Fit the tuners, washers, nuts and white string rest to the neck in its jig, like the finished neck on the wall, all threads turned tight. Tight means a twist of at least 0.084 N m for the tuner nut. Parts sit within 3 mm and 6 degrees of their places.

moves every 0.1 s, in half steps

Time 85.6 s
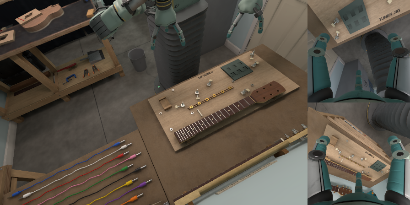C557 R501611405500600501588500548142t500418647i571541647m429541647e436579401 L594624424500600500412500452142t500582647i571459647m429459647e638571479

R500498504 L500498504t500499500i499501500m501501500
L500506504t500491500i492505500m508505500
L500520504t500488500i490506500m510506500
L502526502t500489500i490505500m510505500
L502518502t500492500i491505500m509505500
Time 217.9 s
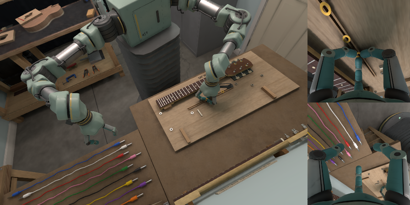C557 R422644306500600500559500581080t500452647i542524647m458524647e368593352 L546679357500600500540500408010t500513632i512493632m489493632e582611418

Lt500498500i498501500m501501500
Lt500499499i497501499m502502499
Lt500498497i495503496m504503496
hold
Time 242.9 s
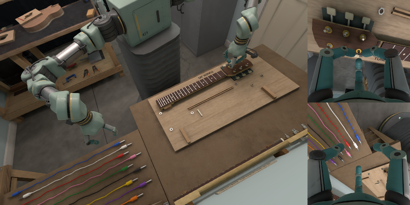C557 R422644306500600500559500581080t500452647i542524647m458524647e368593352 L589666404500600500465500406018t500517633i515492633m485492632e609595471

L534496454500402500500
L536498454500400500500
L534498454498402500500
L534498456498402500500
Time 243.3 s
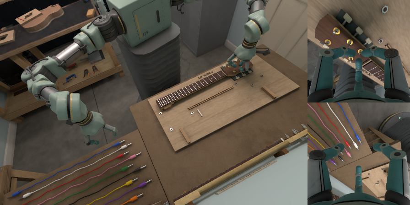C557 R422644306500600500559500581080t500452647i542524647m458524647e368593352 L595666395500600500523500403018t500517633i515492633m485492632e608598464

L534498454498402500500
L534498456500400500500
L534498454500402500500
L534498454500402498500
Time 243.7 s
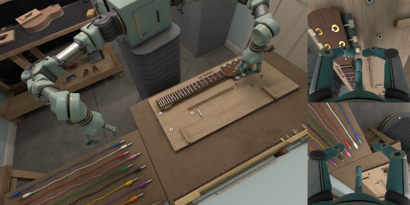C557 R422644306500600500559500581080t500452647i542524647m458524647e368593352 L601666387499600500573500431018t500517633i515492633m485492632e606600458

L534498454500402498500
L532502456500402498500
L534504456500402500500
L530512461500406500500
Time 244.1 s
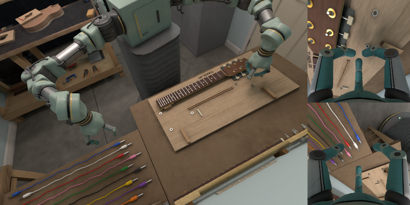C557 R422644306500600500559500581080t500452647i542524647m458524647e368593352 L607666379500600500598500483018t500517633i515492633m485492632e604603449

L526520467498410500500
L517526479500428498500
L511526489498448500500
L504518498500472500500
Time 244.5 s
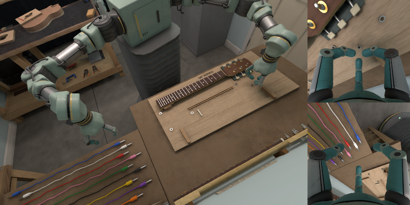C557 R422644306500600500559500581080t500452647i542524647m458524647e368593352 L610671374500600500596500528018t500517633i515492633m485492632e601607444

hold
hold
hold
hold
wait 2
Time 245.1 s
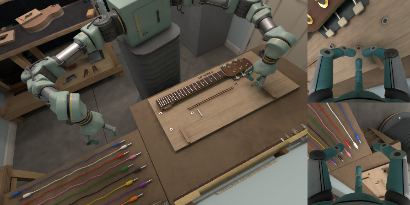C557 R422644306500600500559500581080t500452647i542524647m458524647e368593352 L610672374500600500594500533018t500517633i515492633m485492632e601608444

L500512502498524500500
L500526502498544498500
L500540504500544498500
L500542502
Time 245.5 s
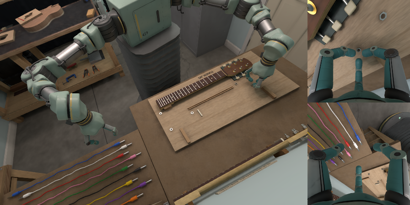C557 R422644306500600500559500581080t500452647i542524647m458524647e368593352 L610676374500600500599500515018t500517633i515492633m485492632e600609444

L500536502500508500500
L500528504
L500516504
Lt500496500i496502500m504502500
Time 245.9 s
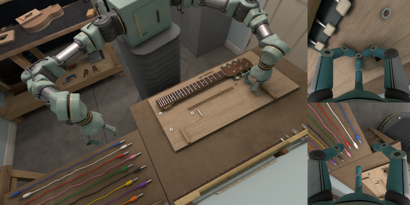C557 R422644306500600500559500581080t500452647i542524647m458524647e368593352 L610681374500600500599500512018t500517633i515492633m485492632e600612443

Lt500495500i495502500
Lt500495500m504502500
Lt500495500i495503500m504502500
Lt500500499i498501499m502501499
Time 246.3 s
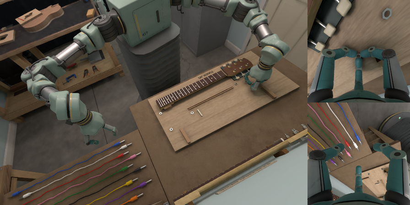C557 R422644306500600500559500581080t500452647i542524647m458524647e368593352 L610681374500600500599500512011t500513633i512493633m489493633e600612443

Lt500499498i497502497m503502497
hold
Li497501498m502501498
Lm501501499
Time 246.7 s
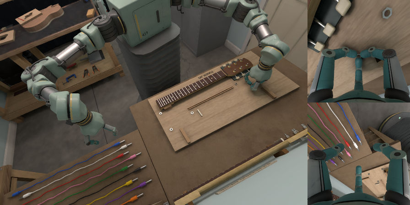C557 R422644306500600500559500581080t500452647i542524647m458524647e368593352 L610681374500600500599500512010t500513632i511494632m489494632e600612443

hold
hold
L500494502
L500484502
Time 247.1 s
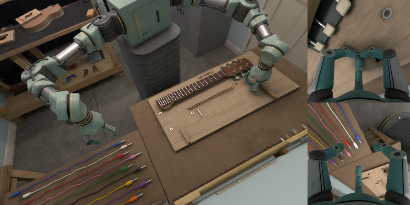C557 R422644306500600500559500581080t500452647i542524647m458524647e368593352 L610681374500600500599500512010t500513632i511493632m489494632e600612443

L500462502500496500500
L498442506500488500500
L493428522500464500500
L486428543500438500500
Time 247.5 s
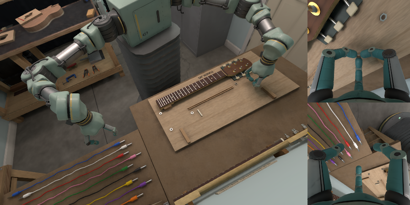C557 R422644306500600500559500581080t500452647i542524647m458524647e368593352 L610672375501600500597499523010t500513632i511493632m489494632e601608444

L477440565500420500500
L472458581500412502500
L467476590500410502500
L467486594500410502500
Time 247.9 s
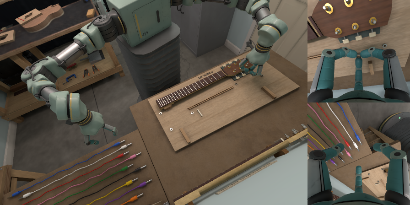C557 R422644306500600500559500581080t500452647i542524647m458524647e368593352 L605665388500600500573500568010t500513632i511493632m489494632e606607457

L467492594500410500500
L467494594500410500500
L467496588500416500500
L470496581500424502500
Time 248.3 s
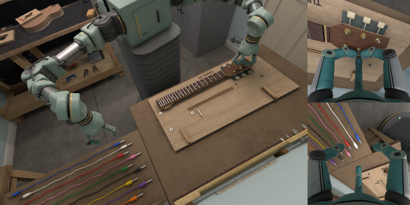C557 R422644306500600500559500581080t500452647i542524647m458524647e368593352 L600665404501600500530500595010t500513632i511493632m489494632e608609472

L477498563500440502500
L484502543500458502500
L491502524500476500500
hold
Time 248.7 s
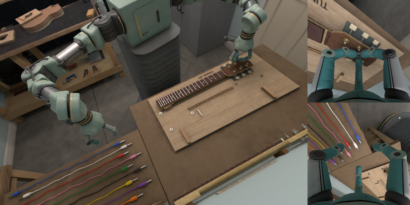C557 R422644306500600500559500581080t500452647i542524647m458524647e368593352 L597665411500600499506501600010t500513632i511493632m489494632e608611480

hold
hold
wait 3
L500502502
L500506502
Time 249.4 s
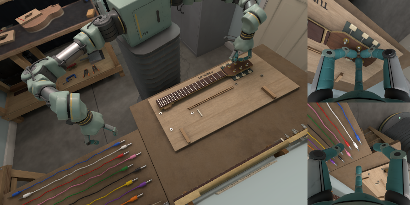C557 R422644306500600500559500581080t500452647i542524647m458524647e368593352 L597665411500600500506500600010t500513632i511493632m489494632e608611480

L500510502
L500512504
L500512504
L500512502
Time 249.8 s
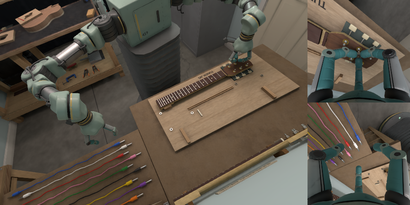C557 R422644306500600500559500581080t500452647i542524647m458524647e368593352 L597667411500600500506500600010t500513632i511493632m489494632e608612481

L500508502
L500508502
L498506502
L500508502
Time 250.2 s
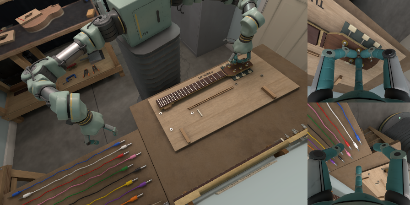C557 R422644306500600500559500581080t500452647i542524647m458524647e368593352 L597669411501600500506500600010t500513632i511493632m489494632e608613481

L498508502
L500508502
L498506502
L500506502
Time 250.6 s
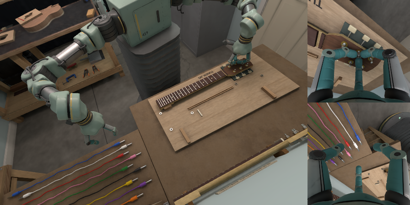C557 R422644306500600500559500581080t500452647i542524647m458524647e368593352 L597671411500600500506500600010t500513632i511493632m489494632e607614481

hold
L500504502
hold
Lt500499500i499501500m503502499
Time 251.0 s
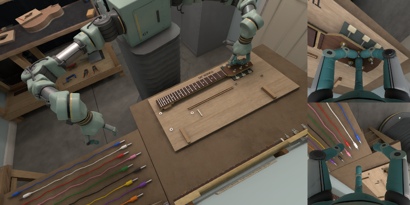C557 R422644306500600500559500581080t500452647i542524647m458524647e368593352 L597672411500600499506501600010t500513632i510494632m488494632e607615481

hold
hold
L498498502t500499500m501501499
L498496504t500500499i500500499m500499500
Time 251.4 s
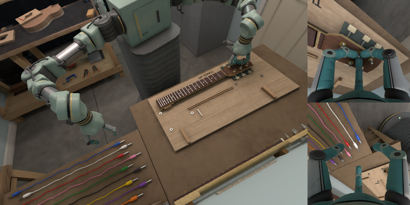C557 R422644306500600500559500581080t500452647i542524647m458524647e368593352 L597672410500600499506501600009t500513632i510494632m489495632e607615481

L498494504t500501500i501499500m498499500
hold
L500498502
L500502502t500496501i498502501m504501501
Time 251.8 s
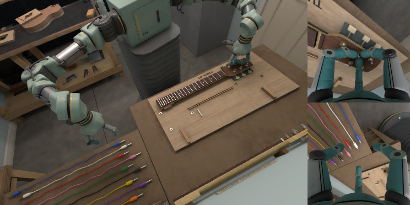C557 R422644306500600500559500581080t500452647i542524647m458524647e368593352 L597671411500600500506500600011t500514632i511493632m488494632e607614481

Li497502501
Lt500495500i497502501m504502500
Lt500499498i498501498m502501498
L500502502t500497497i496503496m505503496
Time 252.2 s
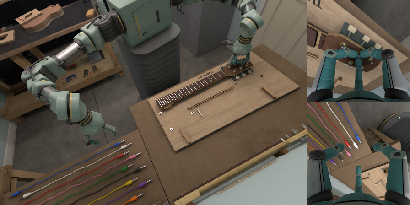C557 R422644306500600500559500581080t500452647i542524647m458524647e368593352 L597671411501600499506501600008t500511633i510494633m489494634e607614481

hold
L500500502502508502500
L500500502500542502500i495503496m506502496
L500500502500584500500t500496498i494503496m506503496
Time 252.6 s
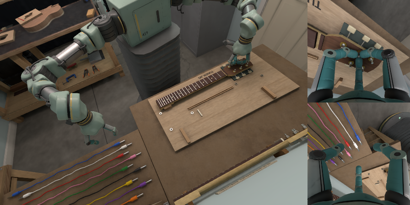C557 R422644306500600500559500581080t500452647i542524647m458524647e368593352 L597671411500600500512500599008t500511633i510494632m489494633e607614480

L500500502500614500500t500495497i494503495m507503495
L500500502500626498500i493504495m508504495
L500500502500628498500t500494496i492504494m509504494
L500500502500628498500
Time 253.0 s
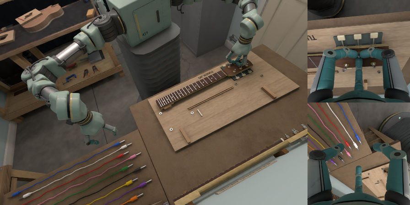C557 R422644306500600500559500581080t500452647i542524647m458524647e368593352 L597671411500600500572500569008t500511632i510494632m489494633e608611480

L500500502500628498500i491505493
L500500502500630500500
L500500502498630502500
L500500502498628504500
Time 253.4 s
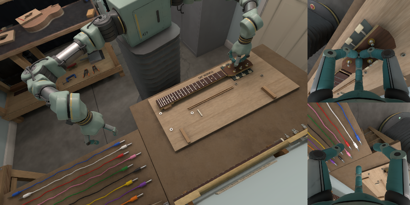C557 R422644306500600500559500581080t500452647i542524647m458524647e368593352 L597672411500600499600500500008t500511632i510494632m489494633e609607480

L500500502496628504500
L498500502496628502500
L498500502498628498500
L498500502500628494500
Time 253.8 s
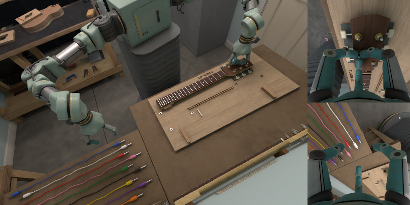C557 R422644306500600500559500581080t500452647i542524647m458524647e368593352 L597672411498600498573500431008t500511632i510494632m489494633e609604481

L498500502503628490500
L498500502505628490500
L498500504504628492500
L500500504504628494500
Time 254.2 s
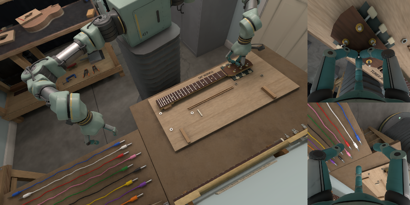C557 R422644306500600500559500581080t500452647i542524647m458524647e368593352 L597672410503600500506500400008t500511632i510494632m489494632e609601479

L500500504500628500500
L500500504498628506500
L500500504495628510500
L500500504496628508500
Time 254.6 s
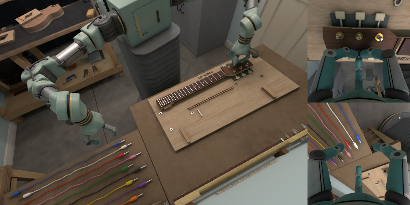C557 R422644306500600500559500581080t500452647i542524647m458524647e368593352 L597672410500600498436498423008t500511632i510494632m489494632e609598480

L500500504496628504500
L500500504498628498500
L500500502501628490500e501478480
L498500502505628486500
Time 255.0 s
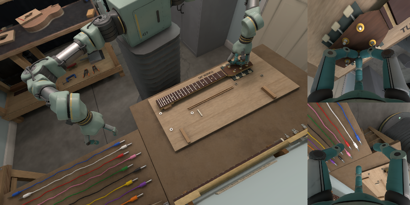C557 R422644306500600500559500581080t500452647i542524647m458524647e368593352 L597672410498600497401498488008t500511632i510494632m489494632e609596480

L500500502507630484500
L500502502507630488500
L500500504504628494500
L500500504502620500500
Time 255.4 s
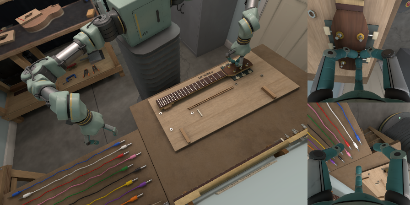C557 R422644306500600500559500581080t500452647i542524647m458524647e368593352 L597672411505600499420504560008t500511632i510494632m489494633e609592477

L502500504502586502500
hold
hold
L500500502500502500500
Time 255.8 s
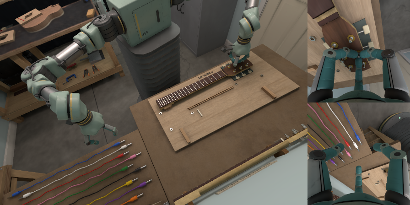C557 R422644306500600500559500581080t500452647i542524647m458524647e368593352 L597672411503600499448503585008t500511632i510494632m489494633e609590477

hold
Lt500496497i493504494m507503495
L500498502t500499499i497501498m503501498
L500494502500492500500t500501500i501500500m499500500
L500490502498450502500t500502500i502499500m498499500
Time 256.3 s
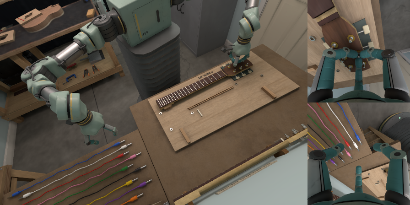C557 R422644306500600500559500581080t500452647i542524647m458524647e368593352 L597672411503600499446503584008t500512632i510494632m489494632e609590477

L500488502496404502500
L500490502494368504500t500502500
L500494502496356504500
L500496502496354504500
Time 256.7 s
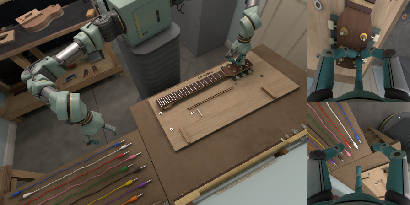C557 R422644306500600500559500581080t500452647i542524647m458524647e368593352 L597670411502600499404503526012t500514632i512493632m487493633e609593478

L502498502496352504500
L500498504496352504500e500516502
L500498504496352504500
L500498502498352504500
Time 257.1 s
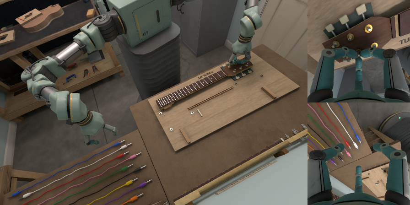C557 R422644306500600500559500581080t500452647i542524647m458524647e368593352 L597670411501600498418500443012t500514632i512493632m487493633e609596480

L500498502498352504500
L500498502498352504500
L500498502498352504500
L500498502498352504500
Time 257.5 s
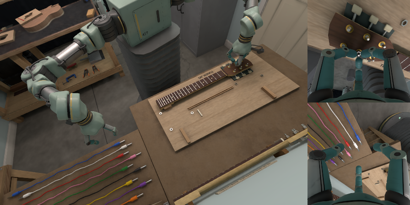C557 R422644306500600500559500581080t500452647i542524647m458524647e368593352 L597670411501600498491498400012t500514632i512493632m487493633e609599480

L500498502498352504500
L500498502498352504500
L500498502500352504500
L500498502500352504500
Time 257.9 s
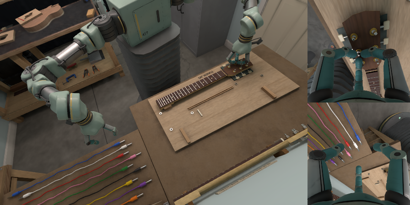C557 R422644306500600500559500581080t500452647i542524647m458524647e368593352 L597670411500600498570498429012t500514632i512493632m487493633e609604481

L500498502500352504500
L498498502500352504500e498520500
L498498502500352506500
L500498502500352506500
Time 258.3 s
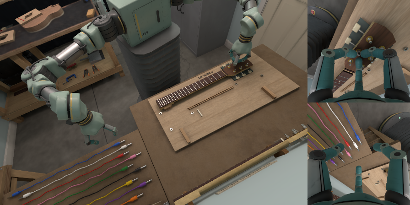C557 R422644306500600500559500581080t500452647i542524647m458524647e368593352 L597670411499600497600501508012t500514632i512493632m487493633e609607482

L500500504500352506500
L500502502500352506500
L500504502502360506500
L500506502502400504500
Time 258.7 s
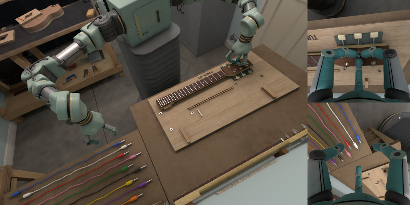C557 R422644306500600500559500581080t500452647i542524647m458524647e368593352 L597671411498600497560503580012t500514632i512493632m487493633e608612482

L500506502500446502500t500496500i497502500m504502500
L498504502t500495500i496502500
Lm505502500
Lt500501500i499500500m501500500
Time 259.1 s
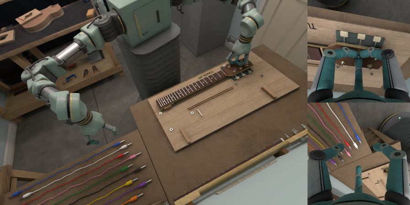C557 R422644306500600500559500581080t500452647i542524647m458524647e368593352 L597672411499600496547504588008t500511633i510494633m490494633e607613483

Lt500498498i496503497m504502497
Lt500497497i495503496m505503496
L500502502502508498500i496503497
L498502502504544492500m504502497
L498502502507584486500i495503497m505503497
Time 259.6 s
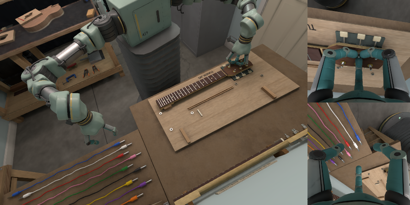C557 R422644306500600500559500581080t500452647i542524647m458524647e368593352 L597672411500600497552503585008t500512632i510494632m490495633e608613482

L498502502509616484500t500496498i495503496m506503496
L500500502509628490500t500495497i494504496
L500500504504632498500i493504495m507503495
L502500504500632506500t500494496m508504495e504474506
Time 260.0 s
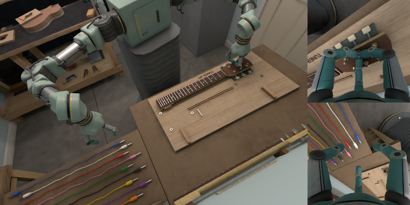C557 R422644306500600500559500581080t500452647i542524647m458524647e368593352 L597672411505600500595495532008t500512632i510494632m490495632e608609480

L502500504495632510500t500493496i492505494m508504494
L502500504491630512500
L502502502492630508500
L500500502494630502500
